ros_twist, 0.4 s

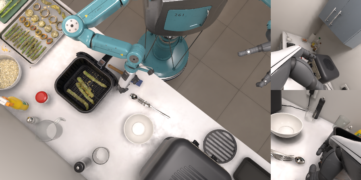R 419 -298 101, 13 23 -96, 55 -82 -12, 19, tips 17 23 107, 17 71 108, 6 44 74. L 484 81 520, 45 -86 -26, -82 -51 25, 96, tips 15 12 123, 21 -106 124, 4 -106 125. Camera 639 -305 1221, -18 2 -98, 10 99 0

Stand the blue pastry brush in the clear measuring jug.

right_twist: {linear: {x: -0.086, y: 0.039, z: -0.109}, angular: {x: -0.42, y: 0.31, z: 0.42}}
right_gripper: {position: 0.019}
right_thumb: {thumb_x: 0.000, thumb_y: 0.000, thumb_z: 0.000}
right_index: {index_x: 0.000, index_y: 0.000, index_z: 0.000}
right_middle: {middle_x: 0.000, middle_y: 0.000, middle_z: 0.000}
left_twist: {linear: {x: 0.000, y: 0.000, z: 0.000}, angular: {x: 0.00, y: 0.00, z: 0.00}}
left_gripper: {position: 0.096}
left_thumb: {thumb_x: 0.000, thumb_y: 0.000, thumb_z: 0.000}
left_index: {index_x: 0.000, index_y: 0.000, index_z: 0.000}
left_middle: {middle_x: 0.000, middle_y: 0.000, middle_z: 0.000}
